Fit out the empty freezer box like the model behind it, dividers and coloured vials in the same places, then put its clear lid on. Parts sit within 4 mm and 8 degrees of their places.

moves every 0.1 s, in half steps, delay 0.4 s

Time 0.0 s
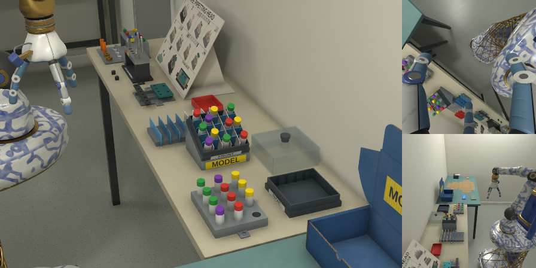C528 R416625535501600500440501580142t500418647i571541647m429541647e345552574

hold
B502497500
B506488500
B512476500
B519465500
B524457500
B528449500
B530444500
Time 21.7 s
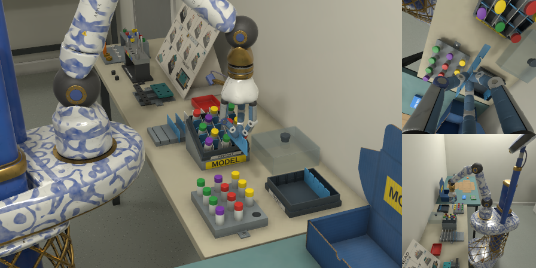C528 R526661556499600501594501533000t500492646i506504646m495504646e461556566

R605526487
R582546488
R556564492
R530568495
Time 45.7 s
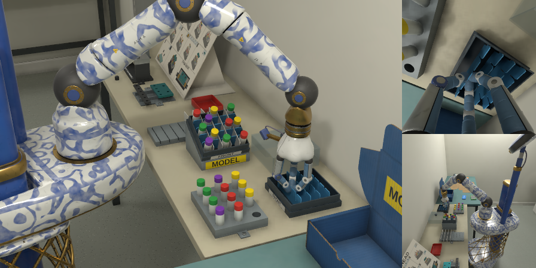C528 R553692545497600500594503534000t500491646i506504646m494504646e492582565

Rt500499500i501501500m499501500
Rt500498499i502501499m498501499
Rt500495500i505503500m495502500
Rt500495500i506503500m495502500
Rt500497501i505502501m496502501
hold
R500494500
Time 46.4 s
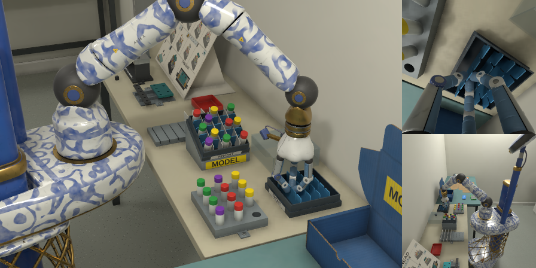C528 R553692545497600500594503534007t500487646i508506646m491506646e492582565

R500472500m499501500
R500446500
R497418503
R495404510
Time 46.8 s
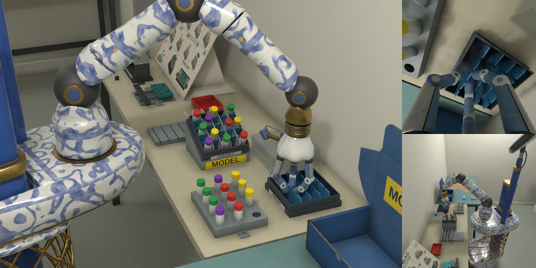C528 R553692545497600500594503534015t500484647i513508646m487507646e492582565

R486406533
R478418558
R469434581
R464450593500500500500e450462543
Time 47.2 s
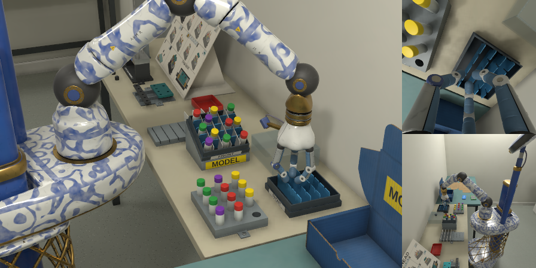C528 R553679545497600500594502534015t500484647i513508647m486508646e486574566

R460462599
R456470600
R451476599
R446482601
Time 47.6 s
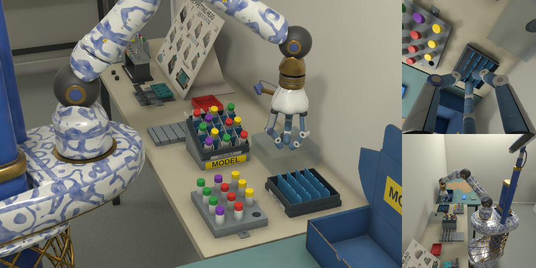C528 R547663559498600500594502534015t500484647i513508647m486508646e475565573

R444488597502500499500
R442494596
R438498594
R435500597
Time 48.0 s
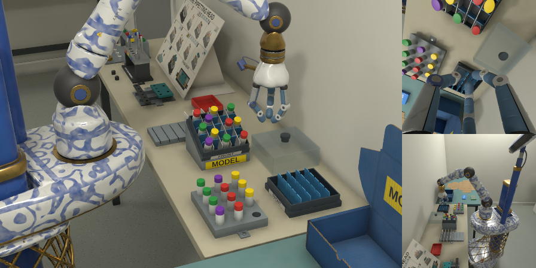C528 R536657583498600499594502534015t500484647i513508647m486508646e464559579

R433504594500498500500
R431508592
R429514586
R429518583
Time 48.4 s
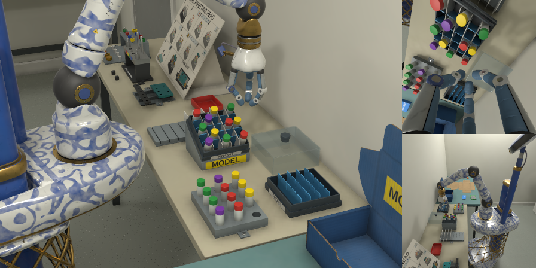C528 R525656600499600500594501534015t500484647i513508647m486508646e455555583

R425524579
R424530577502500499500
R429540568
R438552560
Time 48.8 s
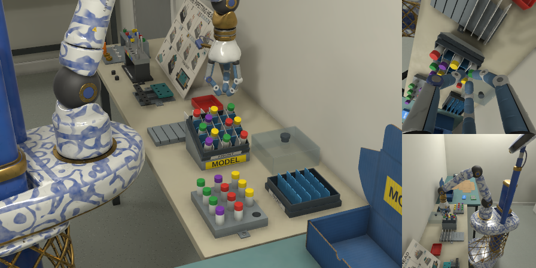C528 R510658620500600499594501534015t500484647i513508647m486508646e448554587

R455570543
R474582525
R488584510
R497578503
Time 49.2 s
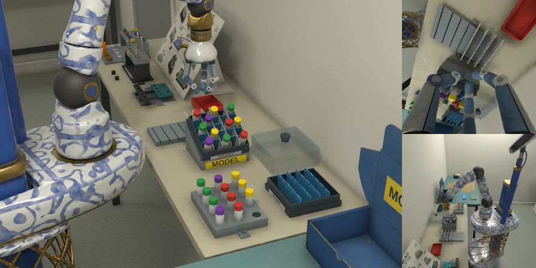C528 R495666635500600499594500534015t500484647i513508647m486508646e446555593

R502562499
R502544499
R499522498
hold
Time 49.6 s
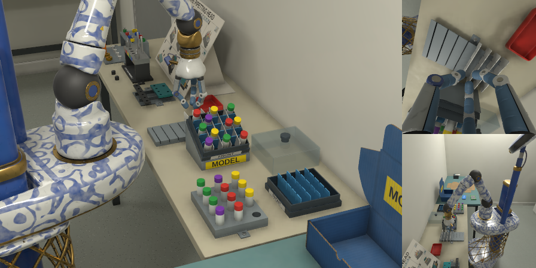C528 R490685640500600499594500534015t500484647i513508647m486508646e451561602

R500500500
hold
Rt500503500i498498500m502499500
Rt500505500i496497500m504498500
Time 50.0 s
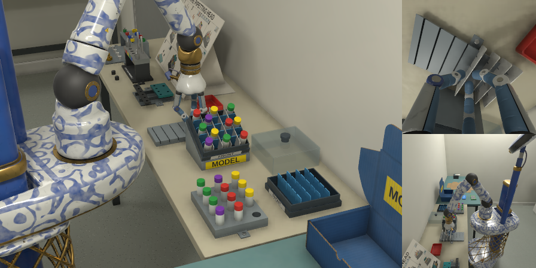C528 R490691640500600500594500534015t500484647i513508647m486508646e454564605

Rt500505500i496497500m504498500
Rt500506500i495498500m504497500
Rt500505500i495498500m504497500
Rt500501500i499500500m504497500
Rm505497500
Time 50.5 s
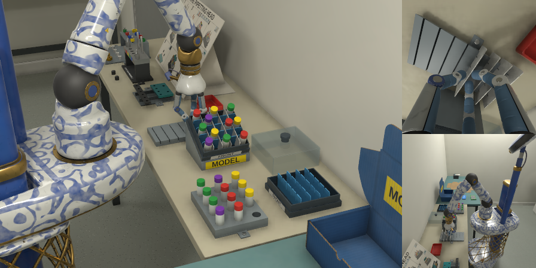C528 R490691640500600500594500534009t500487647i511506647m489507646e454564605

Rt500503499i498498499m502498499
Rt500510495i490493494m508495494
Rt500515492i483489489m515491489
R500496500t500518489i479487485m519488485
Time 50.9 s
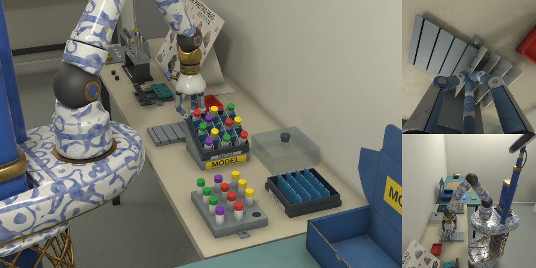C528 R490691640500600500594500534003t500490648i508506647m492505647e454564605

R500474500t500517490i481488486
R500450500
R500430500m518488487
R502418499
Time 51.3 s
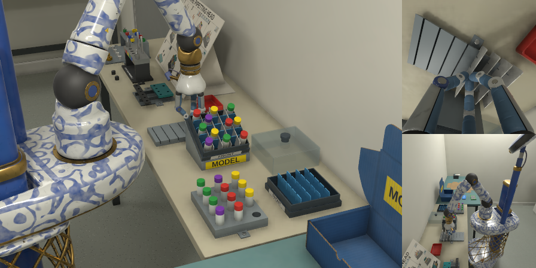C528 R490691640500600500594500534000t500492647i506504646m494504646e454564605

R505406496500498500500
R509400489500494500500
R524404472498484501500
R539412454498474501500
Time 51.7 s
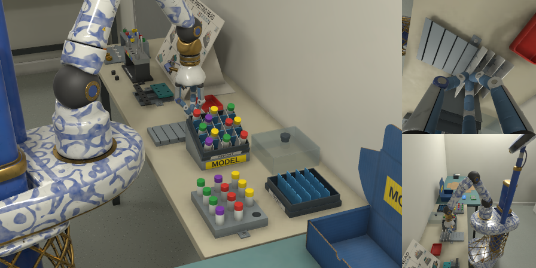C528 R490677640500600500594500534000t500492646i505504646m494504646e448558598

R552426438498466501500
R558438430498462501500
R561448430500460500500
R560458428500460500500
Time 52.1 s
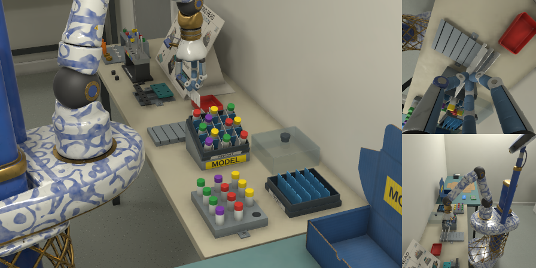C528 R493659636500600500591500542000t500492646i505504646m494504646e443553587

R560468428498462501500
R560476428497462500500
R560484428499460498500
R560488428500460500500
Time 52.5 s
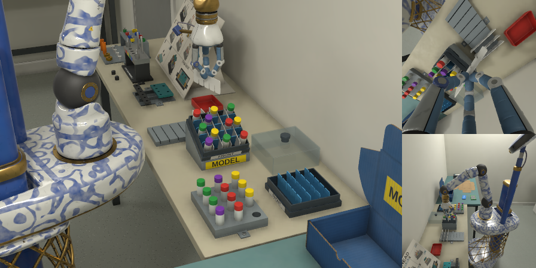C528 R505646622500600501576499565000t500492646i505504646m494504646e443551580

R561494427500460500500m517487487
R560500428500460500500
R560504428499460498500
R560508428499460498500
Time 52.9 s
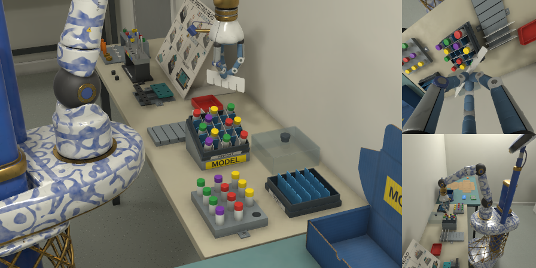C528 R519641604500600500552500586000t500492646i505504646m494504646e447552578

R560514428500460500500
R560520428500460500500
R560526428499460498500
R558532430499460498500
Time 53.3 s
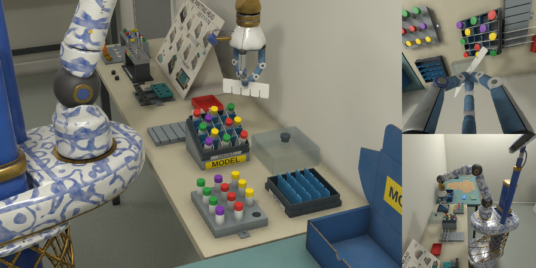C528 R532642589500600500525500597000t500492646i505504646m494504646e456555576

R558542430499460498500e558534485
R558552430500462497500e560540481
R552564438502466499500
R543574448500472500500
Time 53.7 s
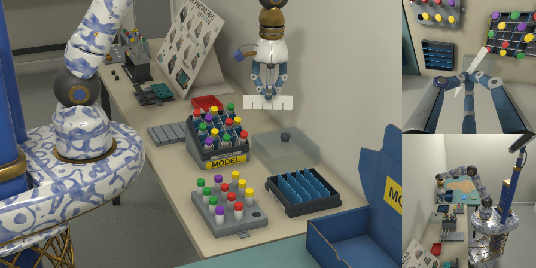C528 R545647574499600500496500600000t500492646i505504646m494504646e468560573

R528584468499482498500
R512586487
R502574499500498497500
R500556500
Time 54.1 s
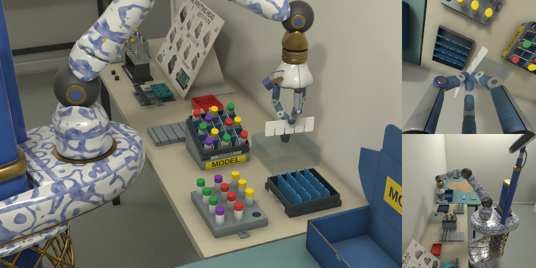C528 R555658562499600501473499596000t500492646i505504646m494504646e481570568

R498532501
R498512501
hold
hold
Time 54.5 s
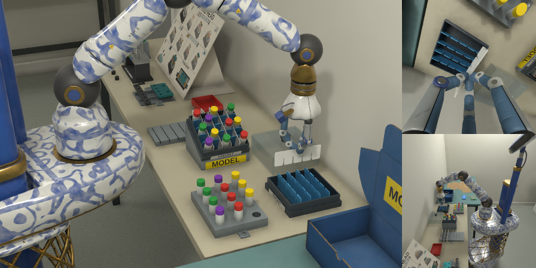C528 R558676559500600500468500595000t500492646i505504646m494504646e486576567

R500508503497498500500
R500518503496496501500t499517490i482488486m516487487
R500522503
R500520500
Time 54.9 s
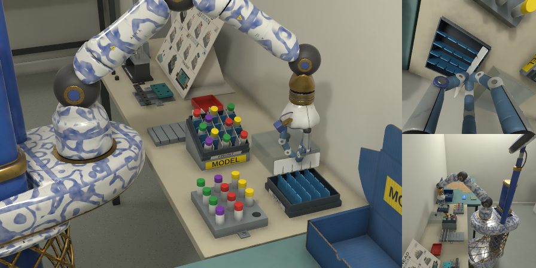C528 R558678559500600500468500595000t500492646i505504646m494504646e487576567

R500524500
R500532500
R500532500
R500524500
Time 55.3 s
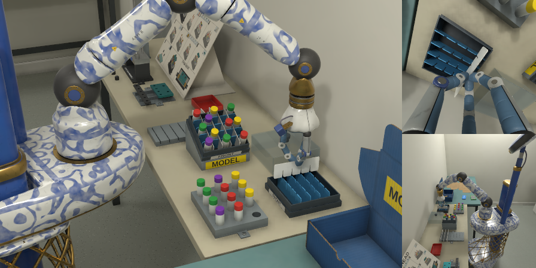C528 R558682559500600498466501594000t500492646i505504646m494504646e488578568

R500514500
hold
R497500500
hold
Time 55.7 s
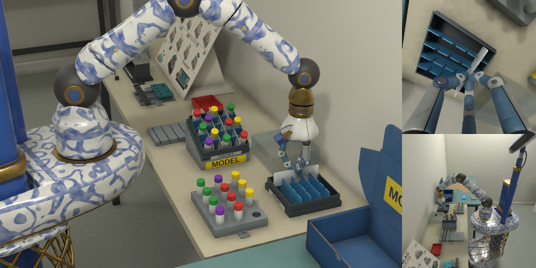C528 R558688559500600498466501594000t500492646i505504646m494504646e490581568

hold
hold
Rt499511494i488491492m510491493
Rt500503499i497498499m503498499
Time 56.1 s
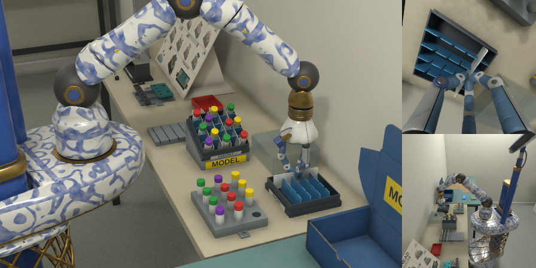C528 R557689559500600499466501594000t500492646i505504646m494504646e491581568

Rt500499500i501500500m499500500
R500498500t500499500i501501500m499501500
Rt500499499i501501499m498501499
Rt500498499i502501499m498501499
